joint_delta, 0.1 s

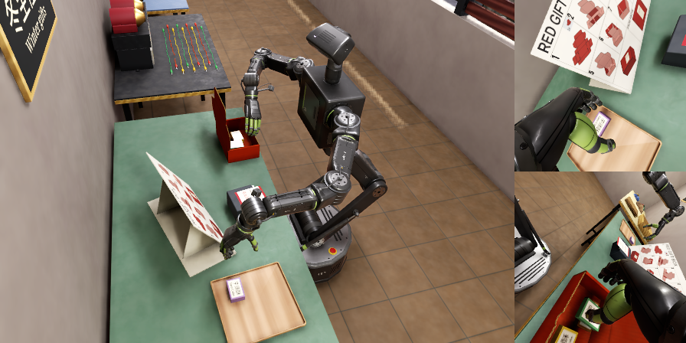R joints 61 68 -64 138 90 -60 -32, 316 -143 138, 21 -1 -98, -5 100 -2, 66, tips 15 6 125, 21 87 125, 4 87 126, -13 88 122, -27 90 109. L joints 83 62 -72 55 91 -83 -33, 517 523 159, -30 13 -94, -86 40 33, 71, tips 15 -4 124, 21 -90 125, 4 -90 125, -13 -91 122, -28 -93 108. Torso joints 380. Base. Camera 689 1235 1198, -21 -70 -68, -97 26 3

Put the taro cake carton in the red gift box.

R500500500500500500500499t500499500i500500500m500500500r500501500l500500500 L489501514464475579520501t500500500i500500500m500500500r500500500l500500500 B500500500
